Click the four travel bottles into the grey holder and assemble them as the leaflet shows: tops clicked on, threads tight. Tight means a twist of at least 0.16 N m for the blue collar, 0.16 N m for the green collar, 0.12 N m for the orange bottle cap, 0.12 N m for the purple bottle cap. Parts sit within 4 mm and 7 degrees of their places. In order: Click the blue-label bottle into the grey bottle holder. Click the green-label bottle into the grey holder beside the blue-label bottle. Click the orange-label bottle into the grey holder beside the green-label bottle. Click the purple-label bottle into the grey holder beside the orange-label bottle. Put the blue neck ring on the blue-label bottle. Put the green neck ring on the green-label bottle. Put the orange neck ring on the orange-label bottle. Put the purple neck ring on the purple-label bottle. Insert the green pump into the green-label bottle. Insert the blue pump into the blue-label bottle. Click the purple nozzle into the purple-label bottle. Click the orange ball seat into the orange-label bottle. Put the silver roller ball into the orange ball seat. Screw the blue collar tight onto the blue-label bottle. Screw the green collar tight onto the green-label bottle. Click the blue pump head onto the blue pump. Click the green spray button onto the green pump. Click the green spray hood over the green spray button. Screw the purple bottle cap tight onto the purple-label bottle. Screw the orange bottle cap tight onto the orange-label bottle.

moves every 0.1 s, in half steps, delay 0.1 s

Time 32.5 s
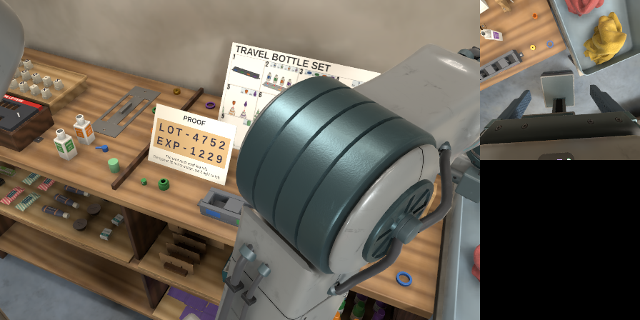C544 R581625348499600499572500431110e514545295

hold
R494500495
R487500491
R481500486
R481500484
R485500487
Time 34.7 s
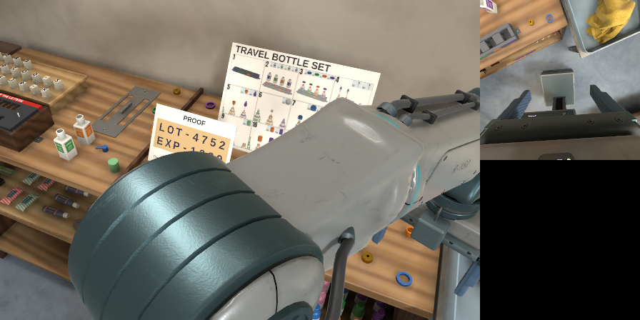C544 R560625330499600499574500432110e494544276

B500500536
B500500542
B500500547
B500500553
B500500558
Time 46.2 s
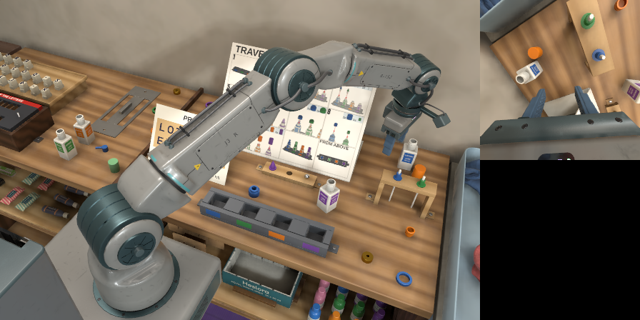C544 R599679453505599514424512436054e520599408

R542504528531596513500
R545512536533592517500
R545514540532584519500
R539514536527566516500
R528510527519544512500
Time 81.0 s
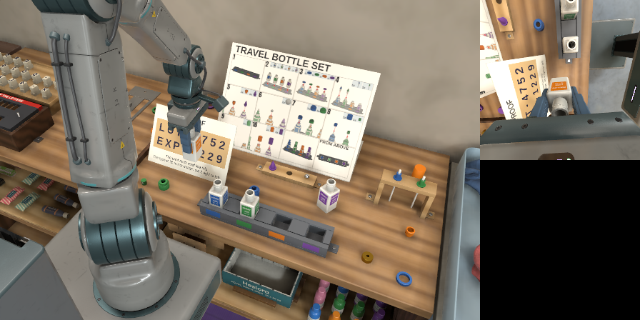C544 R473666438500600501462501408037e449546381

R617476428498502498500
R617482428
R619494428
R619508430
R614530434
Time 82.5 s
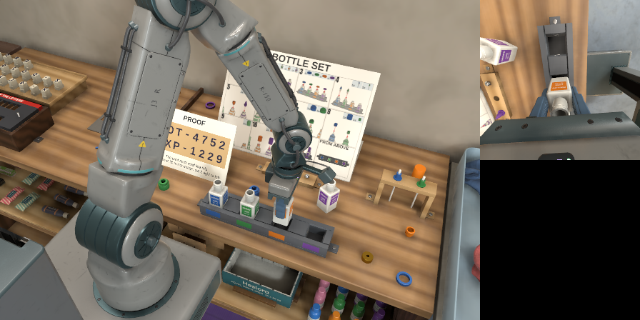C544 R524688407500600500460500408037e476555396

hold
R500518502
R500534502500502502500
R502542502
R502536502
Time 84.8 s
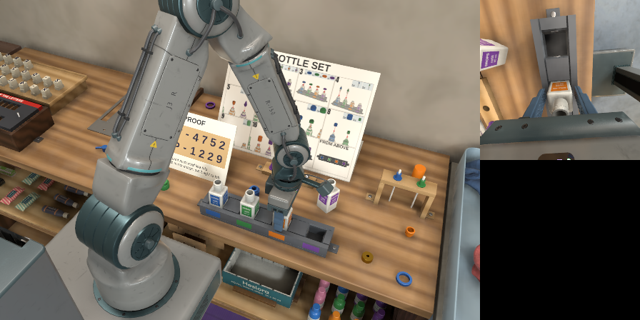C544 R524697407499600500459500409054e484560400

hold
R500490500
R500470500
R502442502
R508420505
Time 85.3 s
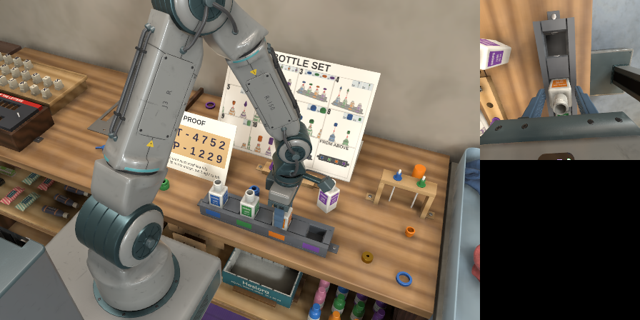C544 R524693407499600500459499409054e482559400

R525420514500508500500
R548436526500520500500
R575462543500534500500
R596486554500550500500
R603504559500558498500
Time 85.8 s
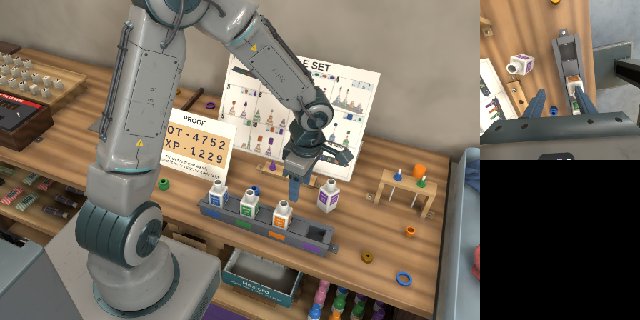C544 R536677414499600500445500417054e475555397

R599514557500554498500
R578520545500538498500
R554526531500522500500
R531524517500510500500
R513514507
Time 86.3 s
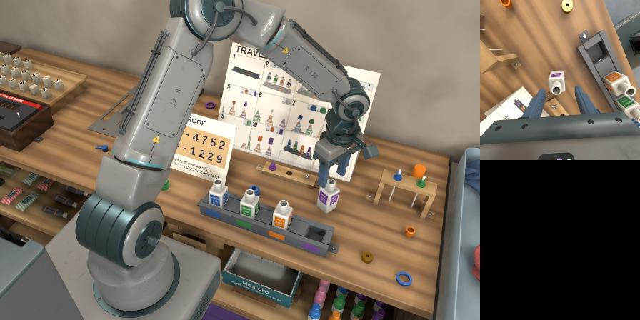C544 R556682426499600499419499441054e487570413

hold
hold
hold
hold
R496524504
R494546505500498500500
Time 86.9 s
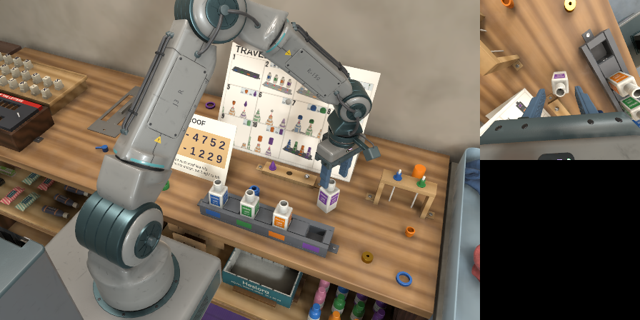C544 R556683426500600500419500441054e487571413

R495566506500498500500
R500564502
R500556500
R500542500
R500524500
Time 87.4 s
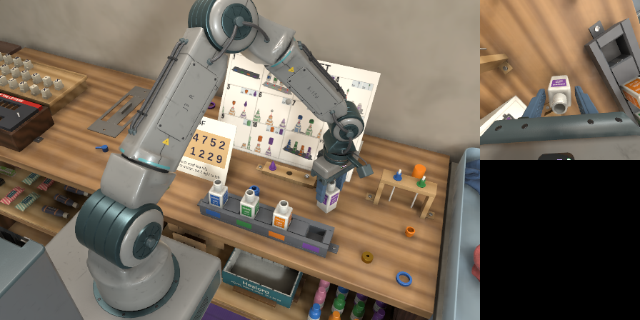C544 R555698427500600500420500441054e492577417

hold
hold
hold
R500498500500500500478
hold
hold
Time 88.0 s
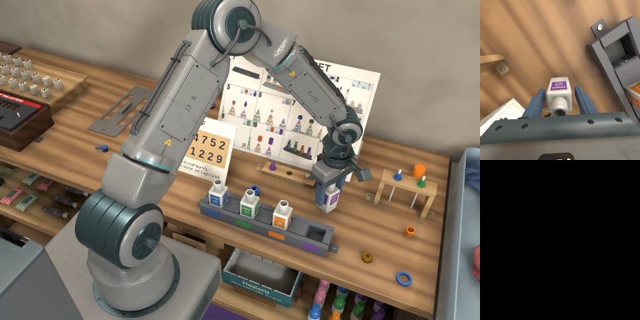C544 R555699427500600500420500440052e493578417

hold
R500490498
R498470496500500500494
R493450485500494500500
R483436466500486500500
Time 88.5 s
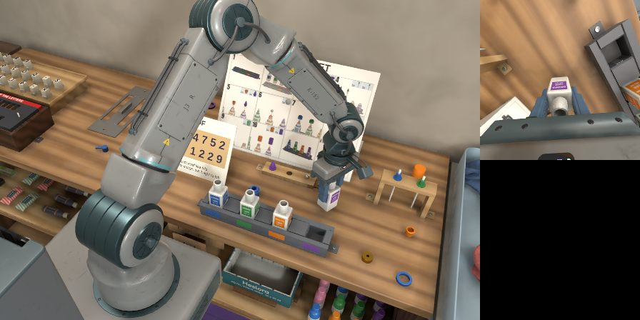C544 R555694426500600500420500439037e491575415

R473442439500472500500
R465458415500452500500
R460478404498442500500
R460492406498444500500
R466504425498458502500
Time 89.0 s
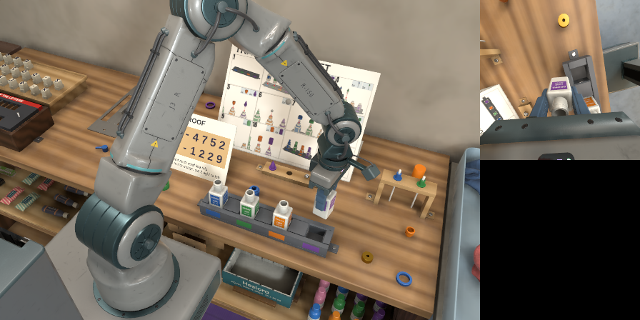C544 R548685408500600500445500417037e487563403

R479518446500474502500
R488520471500488500500
hold
hold
R500500500
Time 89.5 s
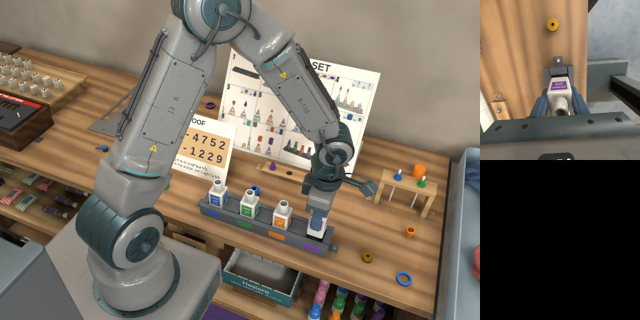C544 R543688399500600500460500409037e489560395

hold
R500504500
R500516502
R502530504500498502500
R502536502
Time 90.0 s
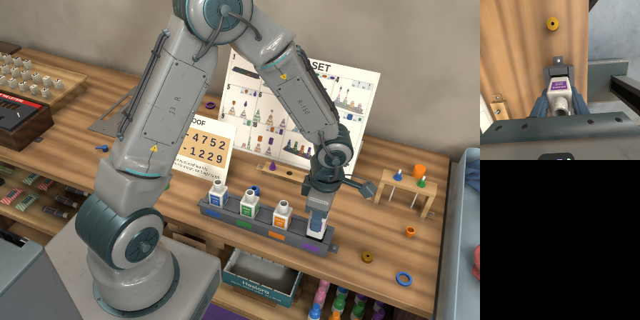C544 R543690399500600500459500409037e489561395

R502534502
R500532500
R498532500e519518512
R500528500e517516512
R500528502e515516507
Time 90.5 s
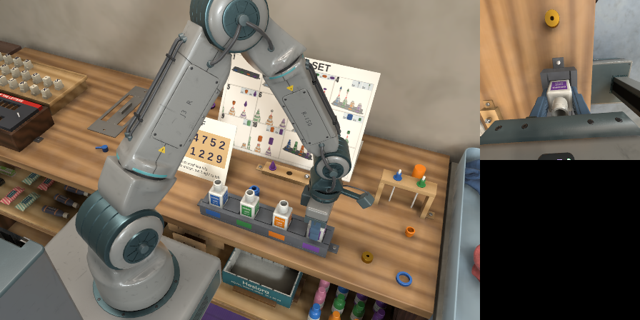C544 R544697399500600500460500408037e495565398

Re516514503
R500528502
hold
hold
R500512502
R500498502
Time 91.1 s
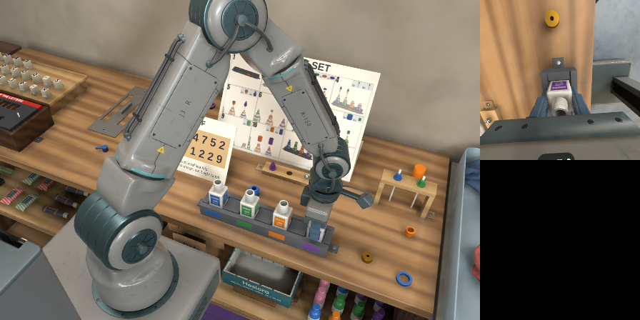C544 R544698399500600500460500408037e495566398

R500494502
hold
hold
R500494502500500500513
hold
hold
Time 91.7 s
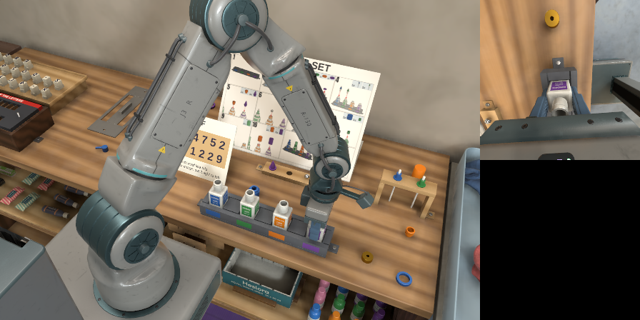C544 R544698399500600500460500408037e495565398

hold
R500496498
R500476498
R500452498
R506436497
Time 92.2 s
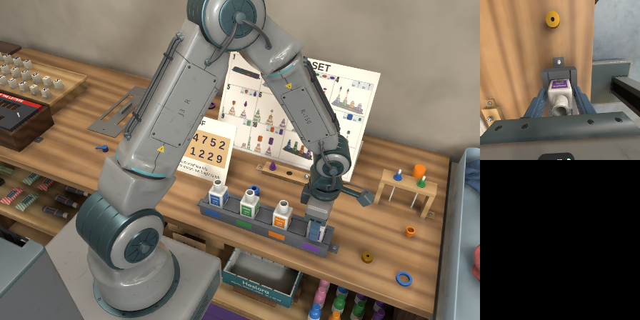C544 R544695399500600500460500408050e493564398

R517438489
R544462474
R570490458
R595518446
R606536439
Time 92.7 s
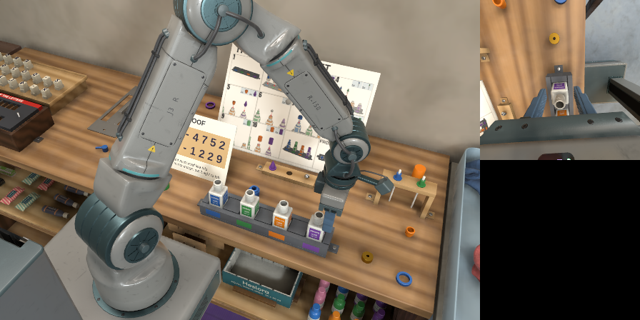C544 R552684394500600500460500408050e491561394

R610546435
R610546435
R610546435500500498500
R604546439
R578546455
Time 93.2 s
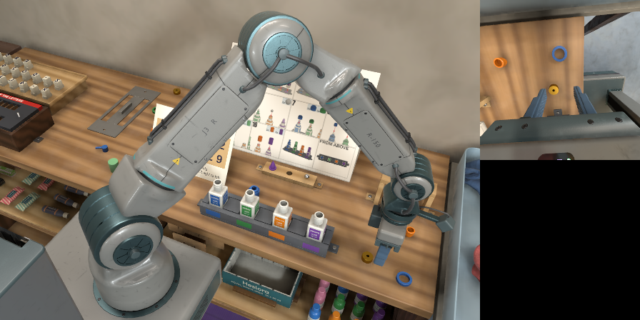C544 R579694379499600500460499408050e514576390

R549542472
R521526488
hold
hold
R498500502
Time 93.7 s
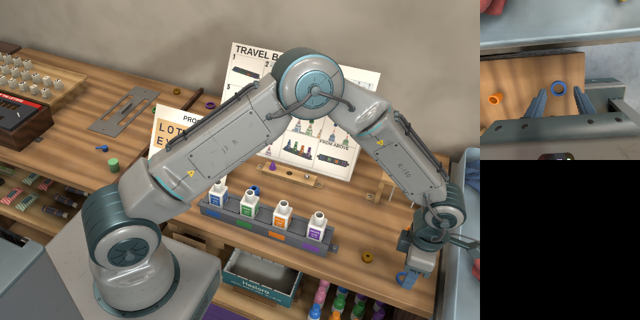C544 R591702372500600500460500408050e524587386

hold
hold
R500512504
R499526506
R499532506
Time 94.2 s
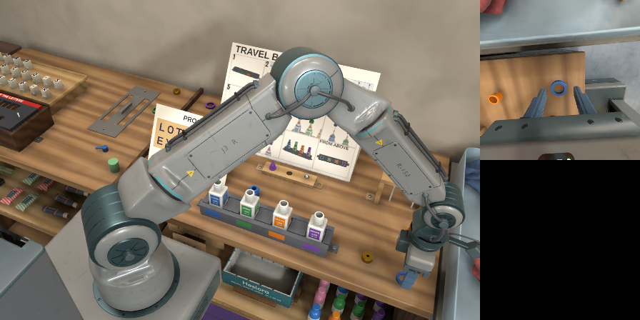C544 R590703372500600500460500408050e524587386

R500526502
R500514500
hold
hold
hold
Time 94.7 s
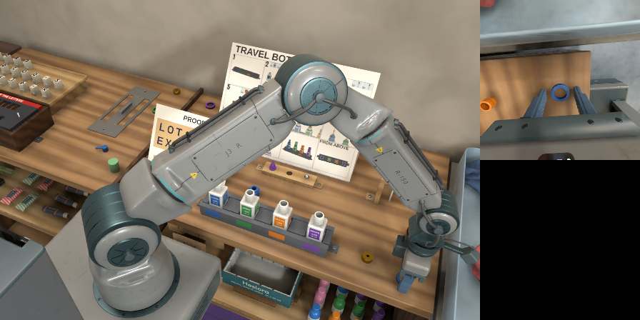C544 R590708373500600500460500408050e526590386

R500500500500500500478
hold
hold
hold
R496488500
R492468499500500500494
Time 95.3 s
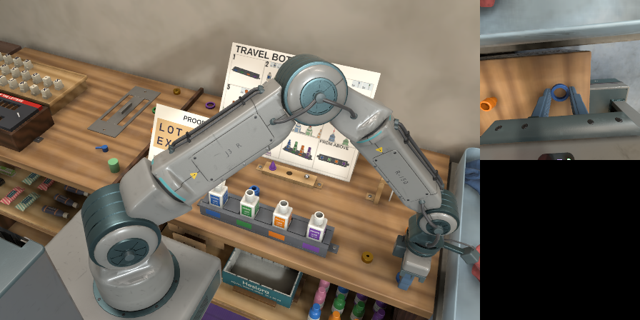C544 R590708373500600500460500408033e526590386

R472448502
R439442505
R407446508e431424512
R387456512
R378466517
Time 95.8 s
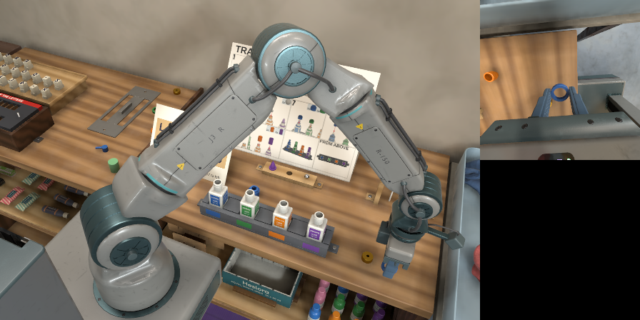C544 R577696374500600500460500408033e517578387

R378470523
R377470529
R378470536
R380470542
R384470546
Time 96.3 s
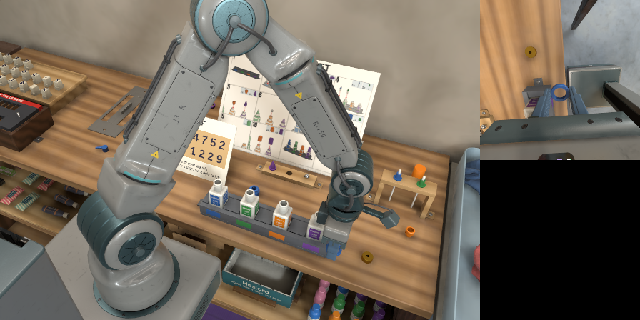C544 R546688381501600500460500408033e495561388

R387470552
R389470559
R392470565
R394470569
R397470573
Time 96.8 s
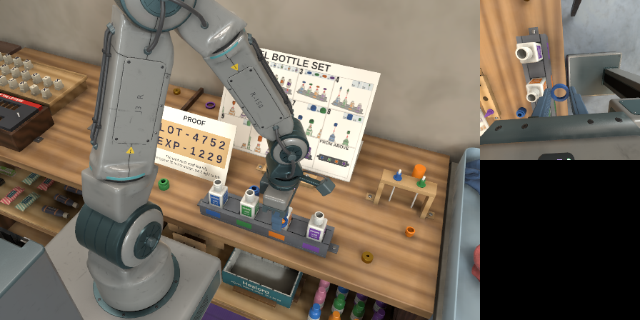C544 R518681395501600500460500408033e471550384

R401470578502500502500
R406472584
R410474589
R418488585
R431506576
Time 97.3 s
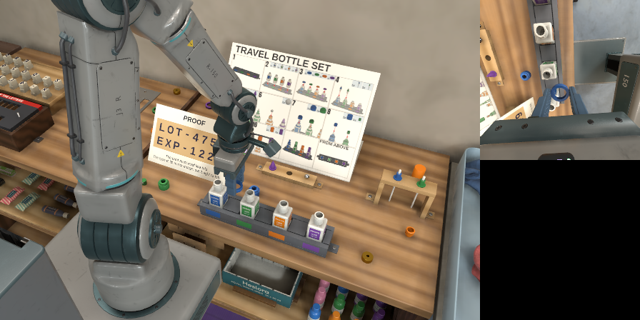C544 R494674414500600500460500408033e457546376

R451528558
R471542536
R489538515
R498520504
hold
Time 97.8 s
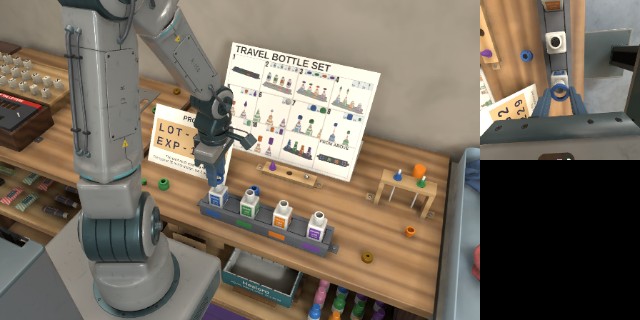C544 R485681425500600500460500408033e454548387

R500500500
hold
hold
R502502498
R502504498498500500500
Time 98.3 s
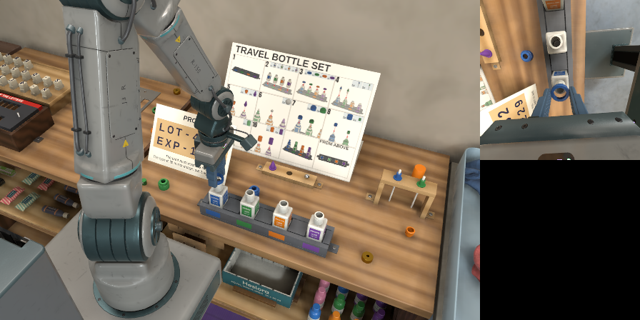C544 R485681425500600500460500408033e454548388

R502506498
R502506500
R502508500
R500508500
hold
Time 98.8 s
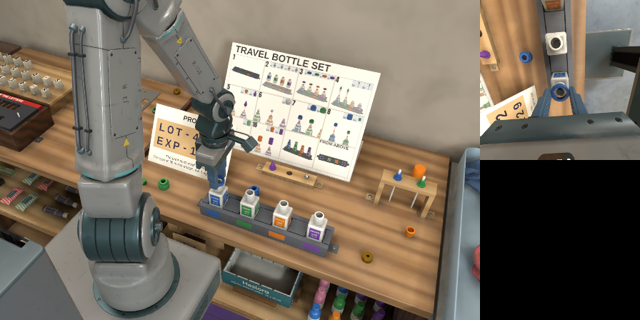C544 R486683425500600499460499408033e455549390

hold
hold
R502512500
R500524500
R500528500
R500522500
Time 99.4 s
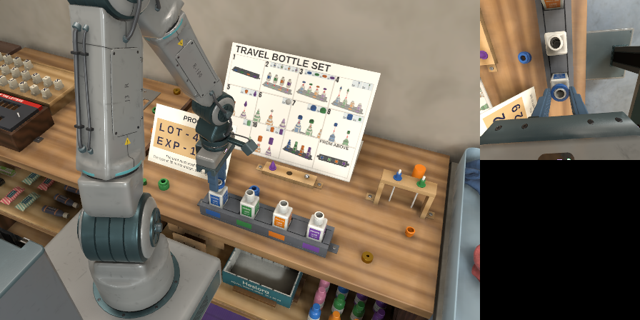C544 R486685424500600499460499408033e455550393

R500512498
hold
hold
R500500500500500500517
hold
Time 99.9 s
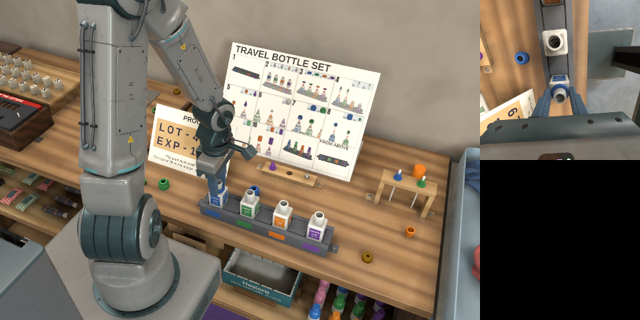C544 R485688424500600499460499408033e457551395

hold
hold
R500498500
R496482502
R486468503
R459470510
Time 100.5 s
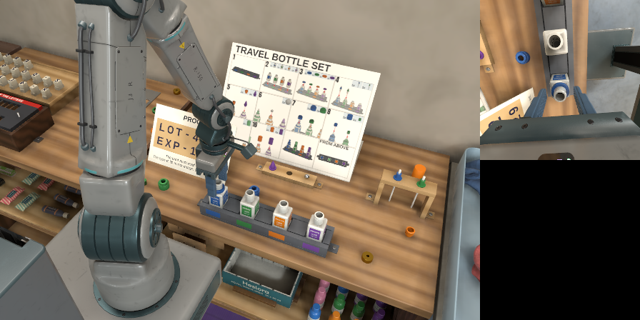C544 R485686425500600499460499408050e456551394

R430484520
R401500534
R384508542
R379514552
R381516558
